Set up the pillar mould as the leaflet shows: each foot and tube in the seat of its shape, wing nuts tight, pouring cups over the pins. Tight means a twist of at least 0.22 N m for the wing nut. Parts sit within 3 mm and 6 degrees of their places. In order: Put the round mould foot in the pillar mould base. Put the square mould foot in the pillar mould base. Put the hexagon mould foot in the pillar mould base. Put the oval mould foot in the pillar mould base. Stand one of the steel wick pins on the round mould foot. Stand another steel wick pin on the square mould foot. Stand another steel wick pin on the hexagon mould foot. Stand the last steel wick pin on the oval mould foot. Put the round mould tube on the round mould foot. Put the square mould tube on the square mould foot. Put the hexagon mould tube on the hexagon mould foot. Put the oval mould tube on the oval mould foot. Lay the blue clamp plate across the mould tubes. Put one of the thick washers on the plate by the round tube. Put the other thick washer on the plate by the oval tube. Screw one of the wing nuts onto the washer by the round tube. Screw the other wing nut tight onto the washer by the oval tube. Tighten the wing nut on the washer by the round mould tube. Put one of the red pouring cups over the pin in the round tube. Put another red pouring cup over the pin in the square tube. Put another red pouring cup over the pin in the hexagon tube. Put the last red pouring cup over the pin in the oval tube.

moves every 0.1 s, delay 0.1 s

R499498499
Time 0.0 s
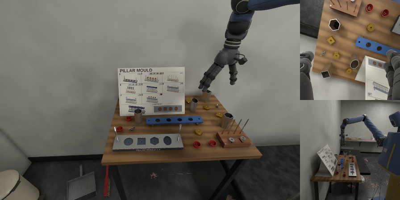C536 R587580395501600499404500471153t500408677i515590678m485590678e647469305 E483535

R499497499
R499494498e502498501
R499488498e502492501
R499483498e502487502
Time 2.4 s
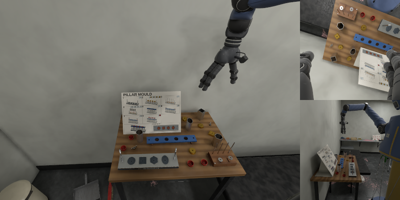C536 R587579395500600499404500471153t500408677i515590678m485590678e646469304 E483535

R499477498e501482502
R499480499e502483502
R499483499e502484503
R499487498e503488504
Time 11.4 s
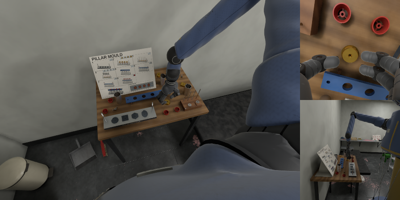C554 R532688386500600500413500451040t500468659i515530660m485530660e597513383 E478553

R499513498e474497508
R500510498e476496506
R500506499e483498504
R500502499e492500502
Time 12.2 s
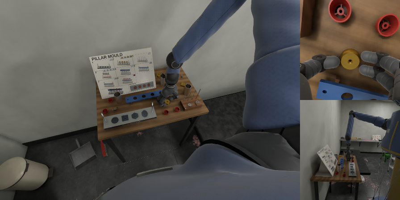C554 R532694386500600501413500451040t500468659i515530660m485530660e586511386 E478553

Rt500508500i500495500m500495500
hold
Ri500495500m500495500
Rt500498500i500499500m500495500
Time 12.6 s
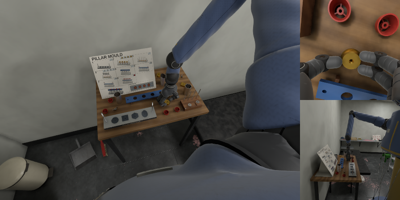C554 R532693386500600501413500450031t500474659i515527660m485527660e586511386 E478553

Rt500499499i500498499m500498499
Rt500504497i500494498m500495498
Rt500508496i500493497m500495497
Rt500506497i500495498m500496498
Rt500507497i500494498m500495498
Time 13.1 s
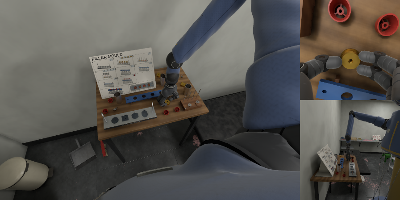C554 R532693386500600501413500451030t500473658i515526660m485525660e586511386 E478553

hold
Rt500508497i500492497m500493497
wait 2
R500494499e508502498
R500489499e516502496
R499479499e523498493
R498469499e519487490
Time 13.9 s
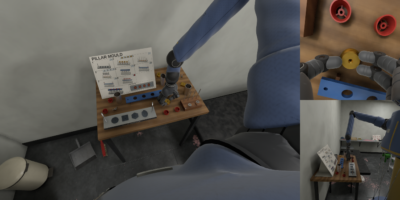C554 R532689386500600501413500451030t500473659i515526660m485525660e592511384 E478553

R495459498500498500500t500509496e511475488
R493452498499497499500t500511495i500491496m500492496e519476485
R491447499499497499500t500512495i500490496m500491496e525480483
R491447499500497500500t500512494i500489496m500490496e519476482
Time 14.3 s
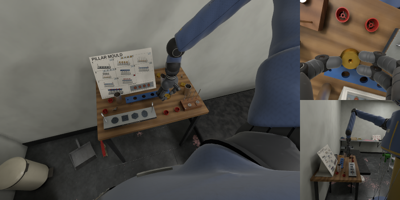C554 R530670386500600500415500448030t500473659i515526660m485525660e600500377 E478553

R490446499500496500500e509468482
R489446499499496499500e505468483
R489447499499496499500e504469482
R490450499500496499500e512480484
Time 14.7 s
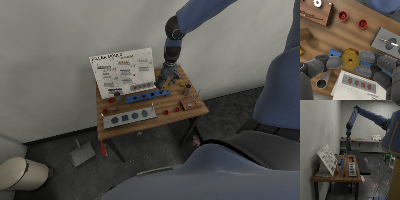C554 R525647387500600500418500443030t500473659i515526661m485525660e603485369 E478553

R492457499500497500500e517493487
R494466499499498500500e513494490
R496477499e505495494
R496485499500499499500
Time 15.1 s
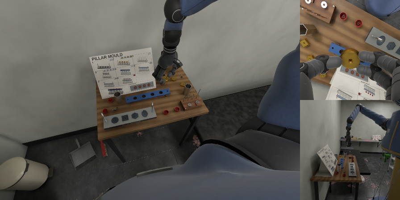C554 R523633387500600500420500440030t500473659i515526661m485525660e608481364 E478553

R497493498
hold
hold
hold
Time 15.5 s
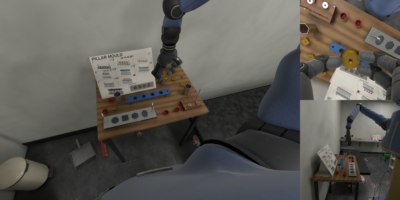C554 R523631387501600500420500440030t500473659i515526661m485525660e608480364 E478553

hold
hold
hold
R500497499
R503496500500500501500
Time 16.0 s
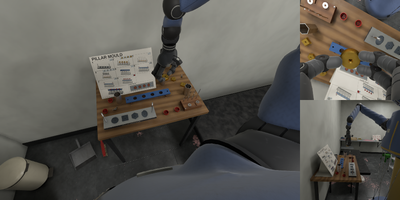C554 R523631387501600500420500440030t500473659i515526661m485525660e608480364 E478553

R505495500500501501500
R506494500
R507494501500501500500
R508493502500502501500
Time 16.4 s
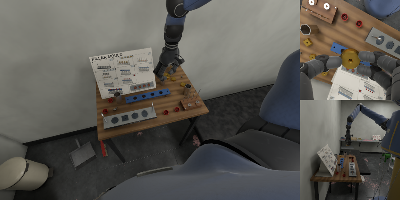C554 R525630388499600499420499441030t500473659i515526661m485525660e612480362 E478553

R510492502500502501500
R512491502500502501500
R513491501499502501500e517502490
R513491501499502501500e518501489
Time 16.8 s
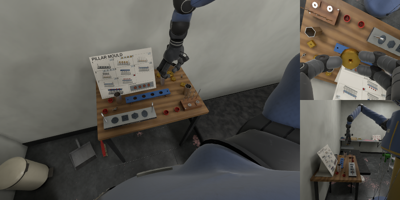C554 R531627389497600499418497443030t500473659i515526661m485525660e619481357 E478553

R514490502500503501500e520502488
R515490502500503502500e522503486
R517489501500503502500
R518489501500503502500
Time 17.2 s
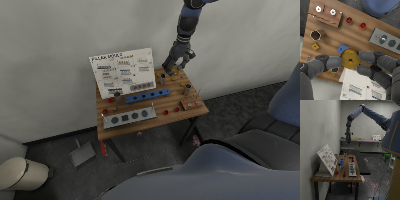C554 R538623390494600499415494447030t500473659i515526661m485525660e628481351 E478553

R518489500500503502500
R517490500499504501500e522506485
R517490499499504502500e521505484
R517490498500503502500e523507482
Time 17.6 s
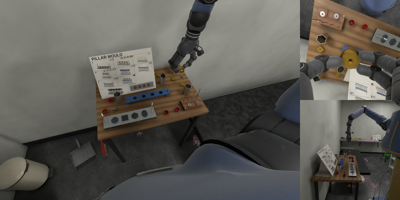C554 R545619391491600498413491452030t500473659i515526661m485525660e638483343 E478553

R517491498500503502500e525510482
R517492497500503502500e524512483
R517492496500504502500e524513482
R516493495499503502500e523514483
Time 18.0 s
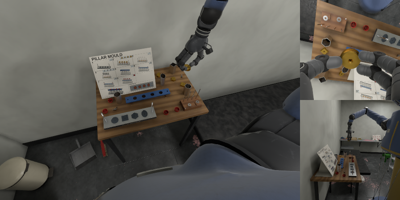C554 R553616390486599499411487456030t500473659i515526661m485525660e649488335 E478553

R515494495499503502500e523515483
R513494495500503503500e522515482
R512495494500503503500
R511496493500502502500
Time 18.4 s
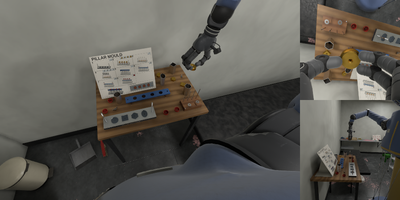C554 R559614389482598499410483460030t500473659i515526661m485525660e658494327 E478553

R510497492500502502500
R508497492500502503500e518521485
R507498492500502503500e518521485
R506499492500502503500
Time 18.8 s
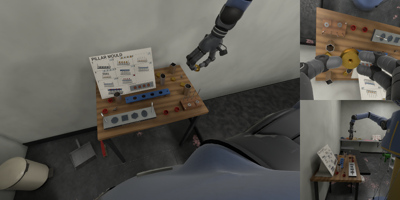C554 R563614386477597499410479463030t500473659i515526661m485525660e666502320 E478553

R505499493500501502500
R503500493500501502500
R501500492499501503500
R500501492499500503500
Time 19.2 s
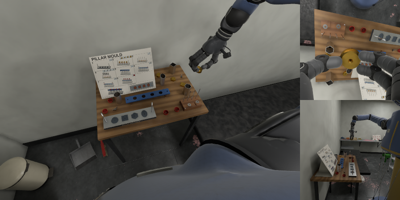C554 R565615383473596499410474465030t500473659i515526661m485525660e671512316 E478553

R499500493500500502500
R498500493500500502500
R497501492500500502500e510523493
R496501493500499502500e508522495
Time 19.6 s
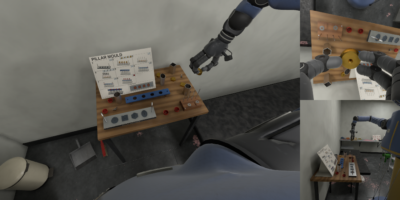C554 R565616380469595499411471465030t500473659i515526661m485525660e675519313 E478553

R495501493500499503500e506519495
R494501493500499503500t500512494i500489494e506514494
R492501492500499503500e505513495
R488502490500498503500e504513497
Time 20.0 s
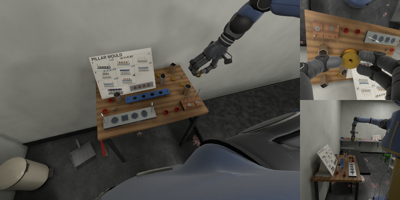C554 R562617378465594499413467463030t500473659i515525660m485524660e677527312 E478553

R477504486499495506500e504517500
R472505485499494507500e501522504
R476502489500495505500e500526506
R482500493500496504500e500525505
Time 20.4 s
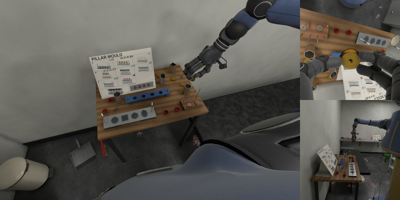C554 R553619373458590496419460458030t500473659i515525660m485524660e678539314 E478553

R484499494499496503500e498522507
R485498494499496502500e496519507
R486499493499497502500e498517505
R485498495500497502500e498515505
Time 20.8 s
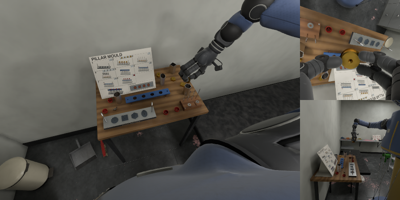C554 R547620370454589492423456454030t500473659i515525660m485524660e676551318 E478553

R486498496500497502500e497511506
R486497496500496502500e496511506
R486498495e496510507
R489498496500498501500
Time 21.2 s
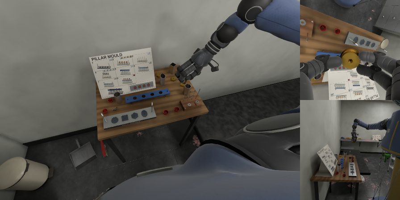C554 R542619369452587490426454451030t500473659i515525660m485524660e674558322 E478553

R491497496500497501500
R492497495499497501500
R492498496
R493498497500499501500e501496499
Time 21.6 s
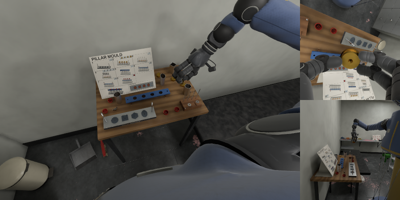C554 R539619368451587488428453449030t500473659i515525660m485524660e672563325 E478553

R495498497
R496497497500499501500
R496498498
hold
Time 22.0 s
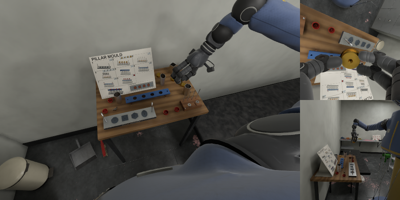C554 R537619367450586488430452448030t500473659i515525660m485524660e671563326 E478553

hold
R499498498
hold
hold
hold
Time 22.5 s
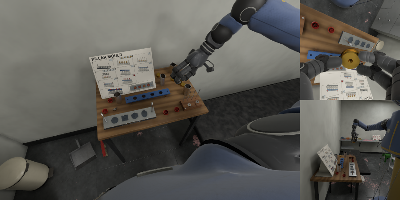C554 R537619367450586488430452448030t500473659i515525660m485524660e671563325 E478553

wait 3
R498498498
R498498498500499500500
R497499499
R496499499
R496499498500500499500
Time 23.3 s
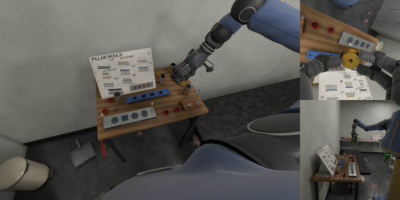C554 R536619367450586487430452447030t500473659i515525660m485524660e671565326 E478553

R496499498
R494500499501499499500e498502503
R493500499e498502503
R493500498500499499500e497505504
